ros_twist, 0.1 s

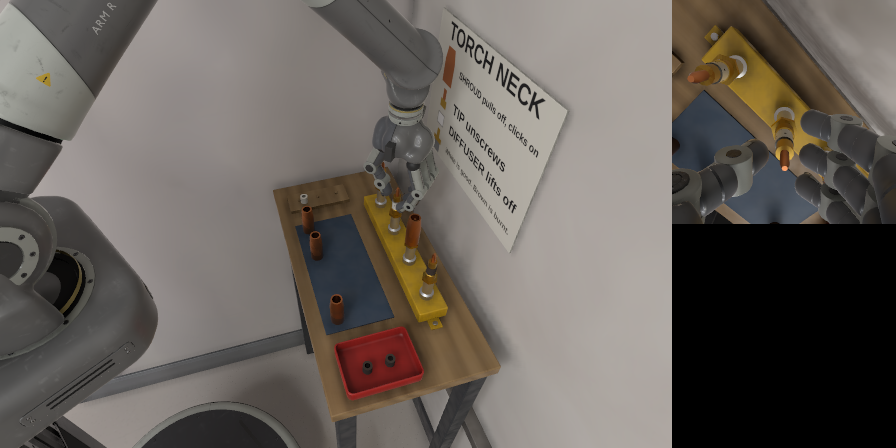R 665 -53 1011, 0 0 -100, 26 -97 0, 25, tips 0 -25 176, 30 22 178, 0 23 178, -30 22 178. Base. Camera 126 -442 1611, 47 50 -73, 71 -71 -3

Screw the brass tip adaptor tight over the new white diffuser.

twist: {linear: {x: -0.003, y: -0.007, z: -0.004}, angular: {x: -0.03, y: -0.01, z: 2.25}}
gripper: {position: 0.025}
thumb: {thumb_x: 0.000, thumb_y: 0.000, thumb_z: 0.000}
index: {index_x: 0.000, index_y: 0.000, index_z: 0.000}
middle: {middle_x: 0.000, middle_y: 0.000, middle_z: 0.000}
ring: {ring_x: 0.000, ring_y: 0.000, ring_z: 0.000}
cmd_vel: {linear: {x: 0.000, y: 0.000}, angular: {z: 0.00}}
